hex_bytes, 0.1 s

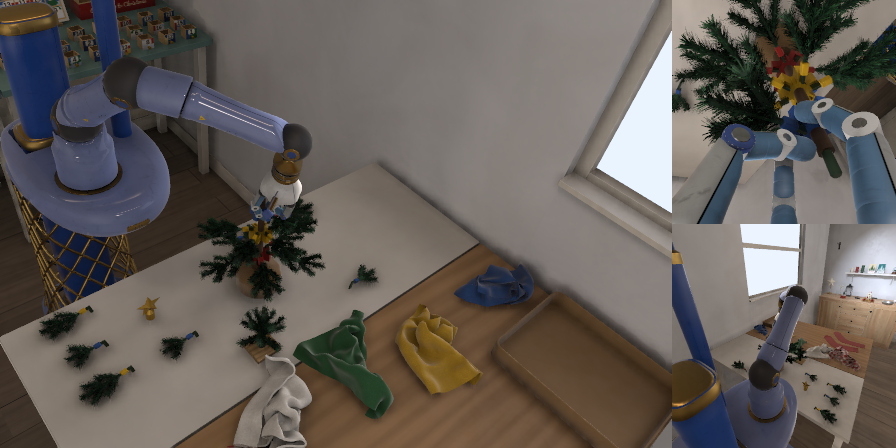R -28 927 995, -13 97 19, -69 -22 69, 22, tips 0 19 122, 17 9 146, -16 9 146. Base. Camera 1211, 9 68 72, 99 -13 0

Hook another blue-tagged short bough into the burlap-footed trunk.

7FE8027F77EA7FE800D88800800800800800800800800800800800800
